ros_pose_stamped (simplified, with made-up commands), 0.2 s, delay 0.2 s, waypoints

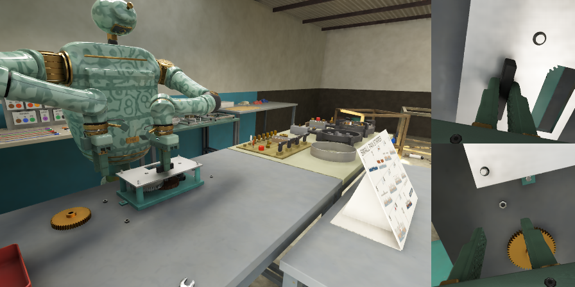R 307 -200 114, 1 0 -100, 100 -3 1, 42. L 389 -14 96, 0 0 -100, -100 3 0, 11. Base. Camera 1049 -484 399, -64 72 -26, 74 67 1
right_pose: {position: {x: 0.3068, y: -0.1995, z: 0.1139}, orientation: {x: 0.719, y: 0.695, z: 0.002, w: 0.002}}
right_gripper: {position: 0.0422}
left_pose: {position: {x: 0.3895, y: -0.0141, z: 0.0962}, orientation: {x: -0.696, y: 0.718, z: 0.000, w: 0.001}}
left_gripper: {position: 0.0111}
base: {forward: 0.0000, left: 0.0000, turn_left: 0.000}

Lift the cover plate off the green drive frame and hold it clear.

right_pose: {position: {x: 0.3067, y: -0.1993, z: 0.1148}, orientation: {x: 0.715, y: 0.699, z: -0.001, w: 0.004}}
left_pose: {position: {x: 0.3893, y: -0.0140, z: 0.1214}, orientation: {x: -0.702, y: 0.713, z: 0.000, w: 0.001}}
left_gripper: {position: 0.0004}
base: {forward: 0.0004, left: 0.0000, turn_left: 0.000}
